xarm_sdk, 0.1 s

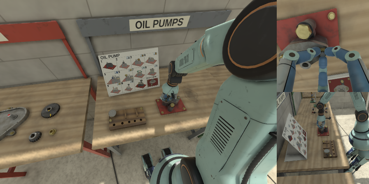R 357 -83 81, 0 0 -100, 70 71 0, 11, tips 0 -14 145, 11 7 145, -11 7 144. Base. Camera 46 191 633, 59 -16 -79, -25 -97 0
arm.set_servo_cartesian([357.2, -83.1, 80.8, 179.9, 0.1, 135.3])
arm.set_gripper_position(63)
arm.move_thumb(0.0, -14.0, 145.1)
arm.move_index(11.1, 6.6, 144.8)
arm.move_middle(-11.1, 6.7, 144.0)
base.move(0.0, 0.0, 0.0)

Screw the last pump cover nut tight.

arm.set_servo_cartesian([358.2, -83.3, 80.8, 179.9, 0.1, 111.3])
arm.set_gripper_position(0)
arm.move_thumb(0.0, -8.0, 143.2)
arm.move_index(4.1, 2.6, 141.8)
arm.move_middle(-7.1, 3.7, 142.0)
